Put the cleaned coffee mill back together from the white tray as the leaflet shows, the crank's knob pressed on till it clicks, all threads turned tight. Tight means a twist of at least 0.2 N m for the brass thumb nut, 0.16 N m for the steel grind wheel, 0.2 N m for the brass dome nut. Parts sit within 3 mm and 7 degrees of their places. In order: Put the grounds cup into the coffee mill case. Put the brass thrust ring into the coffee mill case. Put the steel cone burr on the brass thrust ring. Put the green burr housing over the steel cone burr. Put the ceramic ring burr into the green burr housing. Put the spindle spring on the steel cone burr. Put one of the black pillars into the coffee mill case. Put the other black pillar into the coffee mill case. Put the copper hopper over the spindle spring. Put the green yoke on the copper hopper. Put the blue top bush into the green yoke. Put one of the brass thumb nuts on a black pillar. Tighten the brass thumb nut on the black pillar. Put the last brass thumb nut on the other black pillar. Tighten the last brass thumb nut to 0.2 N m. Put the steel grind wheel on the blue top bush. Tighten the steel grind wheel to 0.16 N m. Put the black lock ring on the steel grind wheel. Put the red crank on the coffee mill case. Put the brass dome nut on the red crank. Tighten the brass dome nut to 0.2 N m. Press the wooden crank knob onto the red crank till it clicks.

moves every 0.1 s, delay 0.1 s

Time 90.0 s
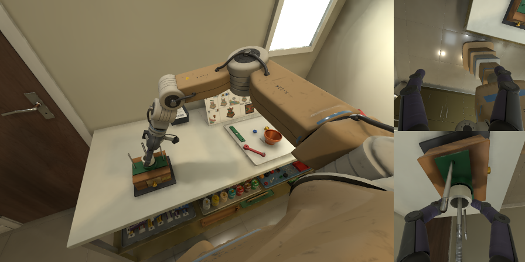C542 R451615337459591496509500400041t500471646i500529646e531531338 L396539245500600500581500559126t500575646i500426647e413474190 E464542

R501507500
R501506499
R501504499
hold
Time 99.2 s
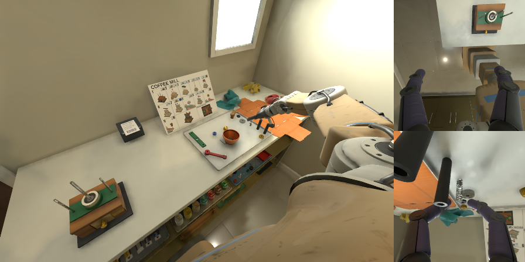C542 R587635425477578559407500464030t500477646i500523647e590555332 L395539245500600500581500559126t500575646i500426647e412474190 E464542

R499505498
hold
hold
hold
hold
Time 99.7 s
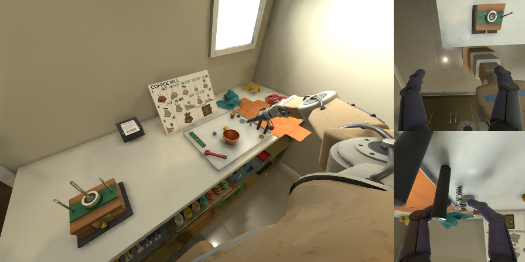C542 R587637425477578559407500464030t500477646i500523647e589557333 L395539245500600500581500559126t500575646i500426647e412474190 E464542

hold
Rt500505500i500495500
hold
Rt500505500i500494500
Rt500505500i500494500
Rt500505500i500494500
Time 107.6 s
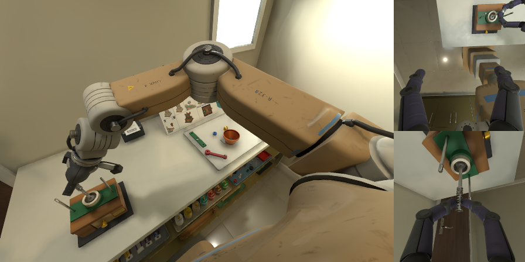C542 R412596300437578495508501400009t500487646i500513647e506526321 L395539245500600500581500559126t500575646i500426647e413474190 E464542

hold
R501512499
R501524499
R501531500
R501527500
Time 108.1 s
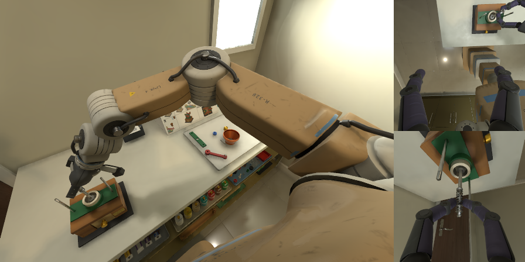C542 R412603300437578495508500400009t500487646i500513647e505531321 L395539245500600500581500559126t500575646i500426647e413474190 E464542

R502520499
R502511499t500507497i500489496
R502504500t500506497i500491497
hold
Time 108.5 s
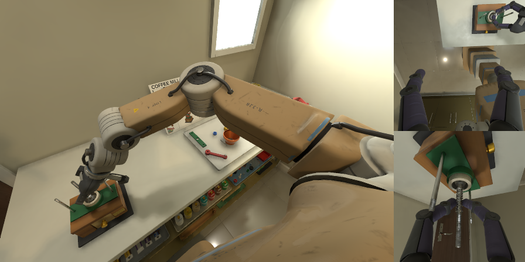C542 R412610299437578495508501400009t500487646i500513647e504535321 L396539245500600500581500559126t500575646i500426647e413474190 E464542

hold
hold
Rt500503499i500495499
Rt500500501i500499500
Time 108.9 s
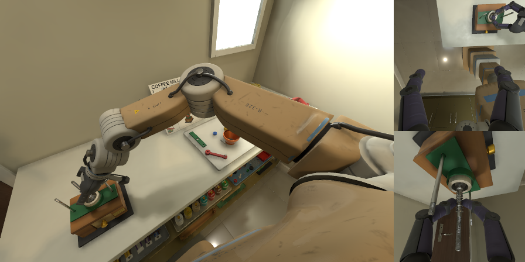C542 R412611300437578495508501400009t500487646i500513647e504536321 L396539245500600500581500559126t500575646i500426647e413474190 E464542

Rt500498500i500502500
Rt500496500i500504500
Rt500490499i500510499
hold
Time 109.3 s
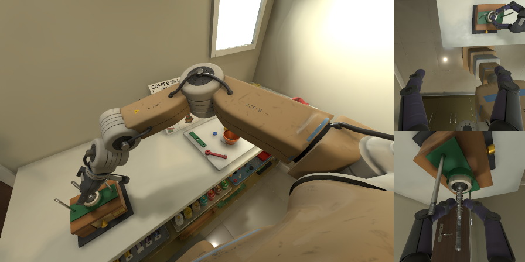C542 R412611300437578495508501400014t500485646i500515647e504536321 L396539245500600500581500559126t500575646i500426647e413474190 E464542

Rt500495500i500506500
Ri500502500
R504493500
R509482500
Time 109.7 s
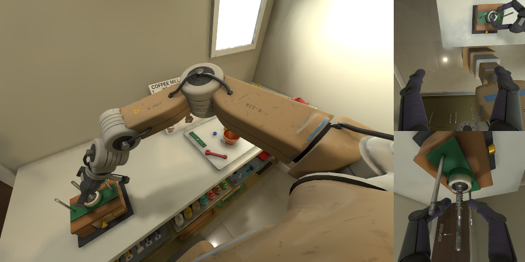C542 R412611300437578495508501400030t500477646i500523647e504536321 L396539245500600500581500559126t500575646i500426647e413474190 E464542

R518471502e515477510
R528463504
R538466510500503500500
R546477518499508499500
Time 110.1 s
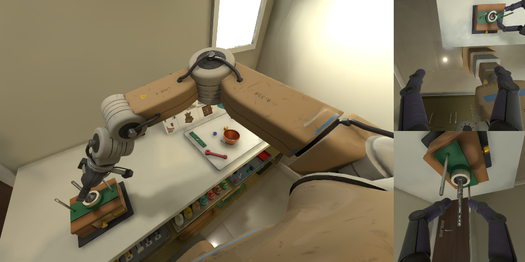C542 R418601301437577496508501400029t500477646i500523647e510527325 L396539245500600500581500559126t500575646i500426647e413474190 E464542

R552490526499514498500
R555500532499517497500e538491518
R557505535498518496500e539493516
R556507535498518496500e539496514
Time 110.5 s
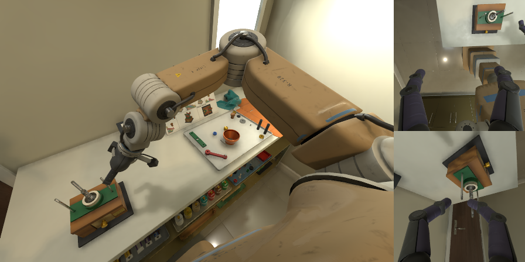C542 R438595311438578506491500400029t500477646i500523647e526522334 L395539245500600500581500559126t500575646i500426647e413474190 E464542

R556508536499518497500e539499512
R555508536499518497500
R555507535499518496500
R556507536499519496500
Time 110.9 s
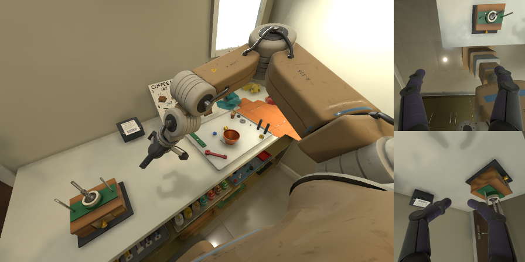C542 R461599326444581519466498406029t500477646i500523647e543521339 L395539245500600500581500559126t500575646i500426647e413474190 E464542

R556507536499519497500e544502503
R555507535499518497500
R555507535499518496500
R554507535499518496500
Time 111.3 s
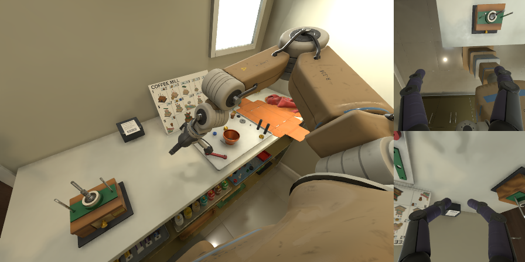C542 R484602341454584530443498418029t500477646i500523647e562522340 L395539245500600500581500559126t500575646i500426647e412474190 E464542

R553506535499518497500
R554506535499518497500e541508490
R555506536499518497500
R554506535498516498500
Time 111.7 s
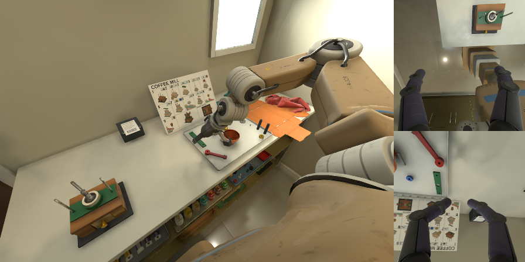C542 R507605357467586539424499435029t500477646i500523647e580526337 L395539245500600500581500559126t500575646i500426647e412474190 E464542

R554506535498515499500
R554506536498515499500
R553506535498515499500
R553506535499515499500
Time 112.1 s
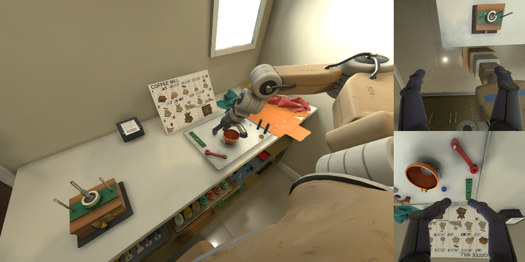C542 R530608372477588542411499454029t500477646i500523647e596533330 L395539245500600500581500559126t500575646i500426647e412474190 E464542

R554506536499516499500
R554506536498516499500e508503493
R553506536498515499500e502499498
R553505536499514499500
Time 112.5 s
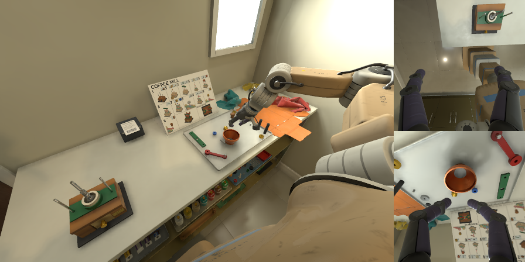C542 R552612387487590542403498475029t500477646i500523647e603537326 L395539245500600500581500559126t500575646i500426647e412474190 E464542

R554505537499515498500
R554505537499515498500
R551505536499515499500
R552505536499515499500
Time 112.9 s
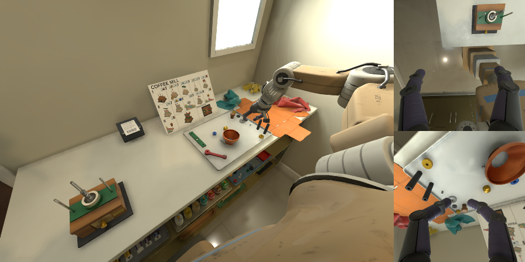C542 R575615403497591541400499495029t500477646i500523647e601537327 L395539245500600500581500559126t500575646i500426647e412474190 E464542

R545504531499513499500
R533503524499510499500
R520501516500507499500
R507498507
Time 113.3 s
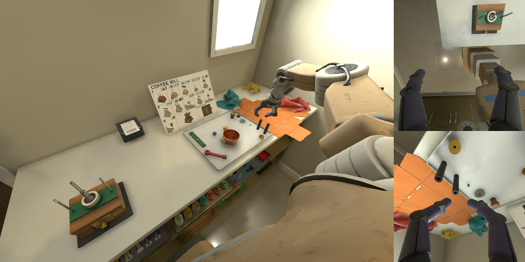C542 R595618415504592538401499514029t500477646i500523647e587539335 L395539245500600500581500559126t500575646i500426647e412474190 E464542

hold
hold
hold
hold
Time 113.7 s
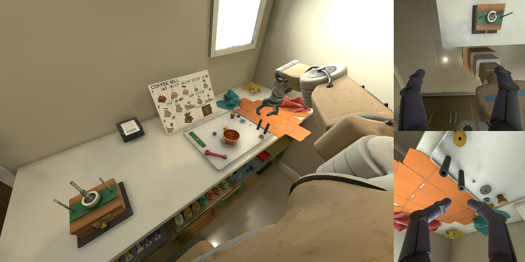C542 R597618418506592538401500516029t500477646i500523647e583540337 L395539245500600500581500559126t500575646i500426647e412474190 E464542

hold
R497498497
R497497496
R498497496
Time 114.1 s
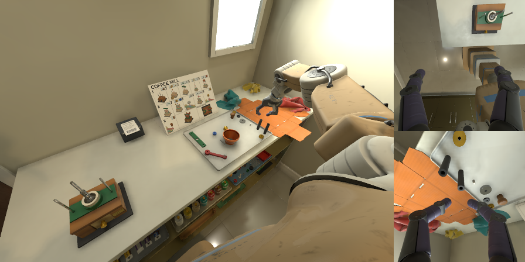C542 R596618418506592538401500516029t500477646i500523647e584540337 L395539245500600500581500559126t500575646i500426647e412474190 E464542

hold
R499498498
hold
R499501498
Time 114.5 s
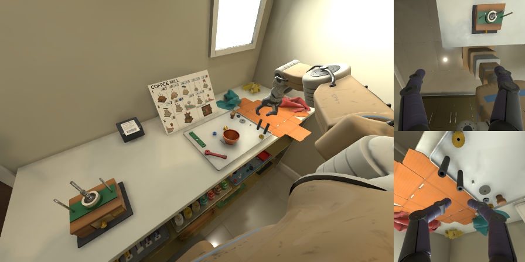C542 R596618417506592538401500516029t500477646i500523647e584540337 L395539245500600500581500559126t500575646i500426647e412474190 E464542

R499511497
R498521497
R498526496
R499524497
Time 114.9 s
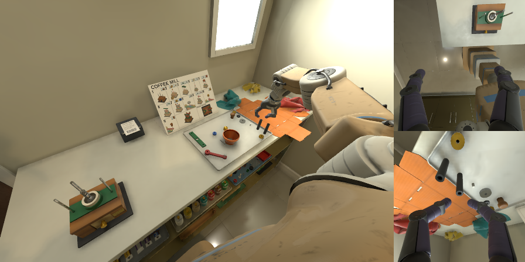C542 R596623417506592538401500516029t500477646i500523647e583543337 L395539245500600500581500559126t500575646i500426647e412474190 E464542

R499518497
R499510497
R499503497
hold
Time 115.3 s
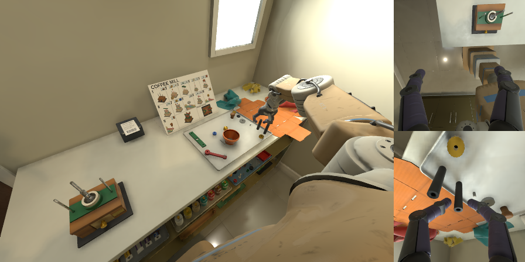C542 R596632417506592538401500516029t500477646i500523647e582548337 L395539245500600500581500559126t500575646i500426647e412474190 E464542

R500498498
hold
hold
hold
